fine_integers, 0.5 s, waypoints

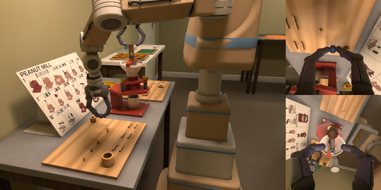R 373 -34 313, -1 2 -100, -96 -29 0, 38, tips 0 -28 131, 0 27 132. L 442 224 71, 2 -14 -99, 99 12 0, 14, tips 0 14 146, 0 -16 146. Base. Camera 64 969 478, 23 -90 -37, -97 -24 -2
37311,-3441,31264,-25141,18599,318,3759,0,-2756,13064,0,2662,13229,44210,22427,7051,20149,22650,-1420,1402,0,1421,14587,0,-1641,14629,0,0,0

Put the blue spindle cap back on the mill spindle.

36395,-7606,36662,-23976,19675,703,6937,0,-4309,14416,0,4288,14521,42325,19802,16407,19377,23291,-1448,21,0,772,14387,0,-539,14278,-3,17,4
